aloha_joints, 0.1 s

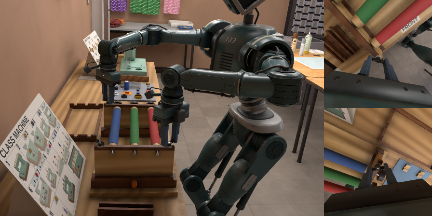R joints 91 12 -95 61 -87 86 19, 571 -65 184, 0 0 -100, 49 -87 0, 33. L joints 96 69 -99 111 -89 86 -19, 415 324 183, 0 0 -100, -88 -48 0, 33. Torso joints 389. Base. Camera 679 1200 651, -24 -90 -37, -97 24 5
[1.673, 1.200, -1.734, 1.941, -1.561, 1.493, -0.335, 0.30, 1.593, 0.214, -1.659, 1.059, -1.511, 1.508, 0.331, 0.30, 0.389, 0.000, 0.000, 0.000]

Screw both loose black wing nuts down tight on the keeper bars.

[1.686, 1.201, -1.744, 1.946, -1.555, 1.494, -0.881, 0.25, 1.601, 0.213, -1.673, 1.061, -1.499, 1.501, 0.882, 0.25, 0.388, 0.000, 0.000, 0.000]
